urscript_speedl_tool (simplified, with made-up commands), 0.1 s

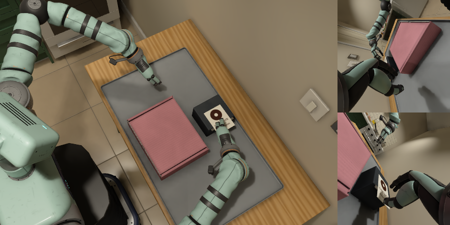R 208 1078 422, 17 82 55, -28 -49 82, 28, tips 13 19 105, 17 59 106, 3 59 105. L -43 1065 626, 37 92 16, -57 8 81, 26, tips 13 -20 104, 17 -58 105, 4 -58 105. Base. Camera 1192, 1 91 41, 100 -1 0

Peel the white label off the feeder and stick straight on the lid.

right: speedl(in_tool([-0.054, -0.032, 0.043, -0.14, -0.10, -0.45]), a=5)
right: rq_move(167)
right: set_thumb([0.000, 0.000, 0.000])
right: set_index([0.000, 0.000, 0.000])
right: set_middle([0.000, 0.000, 0.000])
left: speedl(in_tool([0.000, 0.000, 0.000, 0.00, 0.00, 0.00]), a=5)
left: rq_move(172)
left: set_thumb([0.000, 0.000, 0.000])
left: set_index([0.000, 0.000, 0.000])
left: set_middle([0.000, 0.000, 0.000])
set_base([0.000, 0.000, 0.00])
